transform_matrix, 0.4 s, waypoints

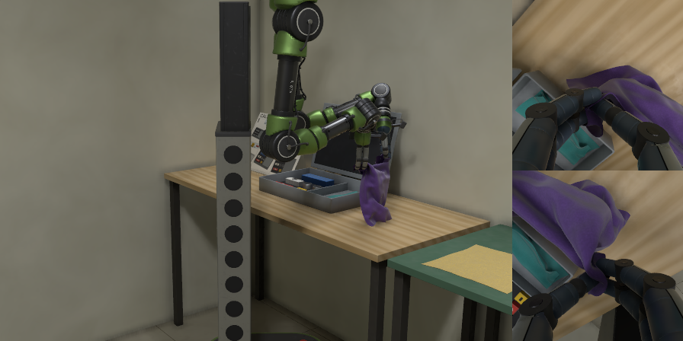R 333 20 217, 1 20 -98, -6 -98 -20, 0, tips 0 -6 144, 12 7 145, -12 6 146. L 453 155 222, 12 -3 -99, -21 -98 0, 0, tips 0 3 145, 12 -5 147, -12 -8 148. Base. Camera -73 -2202 712, 1 97 -23, 100 -1 0
right matrix: 0.998 -0.057 0.012 0.333 -0.058 -0.978 0.198 0.020 0.000 -0.198 -0.980 0.217; gripper: 0.000; thumb: 0.000 -0.006 0.144; index: 0.012 0.007 0.145; middle: -0.012 0.006 0.146
left matrix: 0.970 -0.214 0.117 0.453 -0.212 -0.977 -0.029 0.155 0.120 0.004 -0.993 0.222; gripper: 0.000; thumb: 0.000 0.003 0.145; index: 0.012 -0.005 0.147; middle: -0.012 -0.008 0.148
base: 0.000 0.000 0.000

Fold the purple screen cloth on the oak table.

right matrix: 0.957 0.260 -0.130 0.279 0.290 -0.883 0.370 0.035 -0.018 -0.392 -0.920 0.276; thumb: 0.000 0.018 0.129; index: 0.012 -0.011 0.136; middle: -0.012 -0.016 0.135
left matrix: 0.972 0.236 0.009 0.424 0.236 -0.972 -0.005 0.163 0.007 0.007 -1.000 0.277; thumb: 0.000 -0.024 0.127; index: 0.012 0.016 0.135; middle: -0.012 0.018 0.134
